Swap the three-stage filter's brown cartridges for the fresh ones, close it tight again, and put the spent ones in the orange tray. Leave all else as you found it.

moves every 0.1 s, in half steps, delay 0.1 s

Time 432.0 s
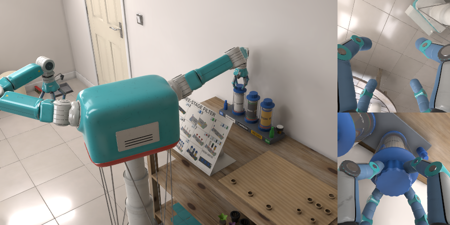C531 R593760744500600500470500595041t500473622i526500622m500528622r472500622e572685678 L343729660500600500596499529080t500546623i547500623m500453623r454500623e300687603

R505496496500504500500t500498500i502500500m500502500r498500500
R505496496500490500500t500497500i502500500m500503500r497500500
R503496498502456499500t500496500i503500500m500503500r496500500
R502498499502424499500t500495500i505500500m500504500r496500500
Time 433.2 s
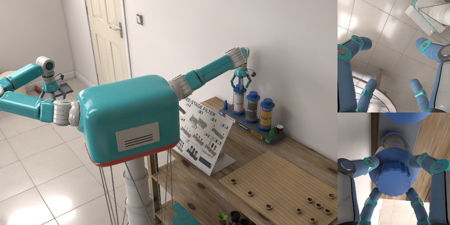C531 R594759744500600500401500486058t500465623i536500623m500536623r464500623e572685678 L343729660500600500596500529080t500546623i547500623m500453623r454500623e300687603

R499498498502446499500t500505500i495500500
R500496497500480500500t500505500i495500500m500496500r505500500
R502498499500498500500t500505500i495500500m500496500r506500500
R500498500500510500500t500504500i495500500m500496501r501500500
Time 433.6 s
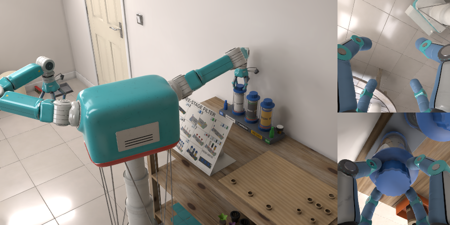C531 R594759744500600500411500454049t500470623i531500623m500532623r468500624e572685678 L343729660500600500596500529080t500546623i547500623m500453623r454500623e300687603

R500498497500530500500m500496500
R500498497500550500500t500505498i492500498m500493498r510500497
R502498499500574500500t500516493i478500490m500478490r526500489
R502498499500594500500t500524488i468500482m500467482r536500480
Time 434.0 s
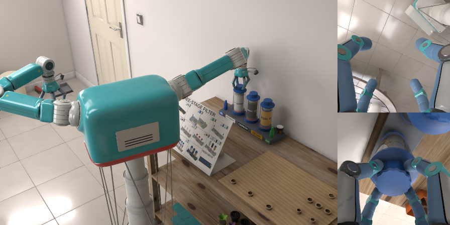C531 R594760744500600500402500481043t500473623i527500623m500529623r470500623e572685678 L343729660500600500596500529080t500546623i547500623m500453623r454500623e300687603

R502496499501602502500t500521490i471500484m500470485r532500483
R502496499501602502500t500519491i473500486m500472486r530500485
R502496499501602502500t500518492i474500487m500473487r529500486
R503496500500602500500
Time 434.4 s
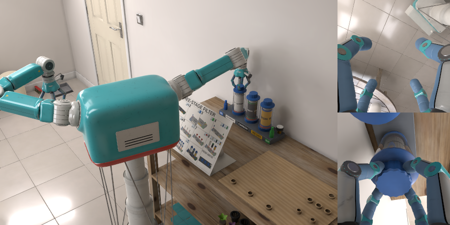C531 R594760744500600500415500553041t500474622i526500622m500528622r471500623e572685678 L343729660500600500596500529080t500546623i547500623m500453623r454500623e300687603

R504496499500604500500
R504496499501596502500t500514495i480500492m500479492r522500491
R504496499501560502500t500505499i493500498m500493498r508500498
R506496498500524500500t500499500i501500500m500501500r499500500
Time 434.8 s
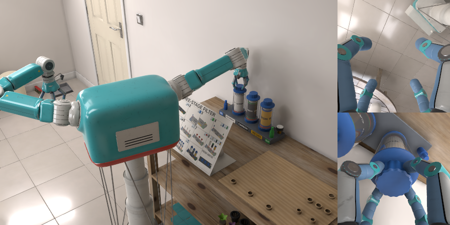C531 R593760744500600500471500596042t500474622i526500623m500529622r471500623e572685678 L343729660500600500596499529080t500546623i547500623m500453623r454500623e300687603

R506496498500502500500t500498500i502500500m500502500r498500500
R504496499502488499500t500497500i502500500m500503500r497500500
R503496498502456499500t500496500i503500500m500503500r496500500
R502498499500426500500t500495500i506500500m500505500r495500500
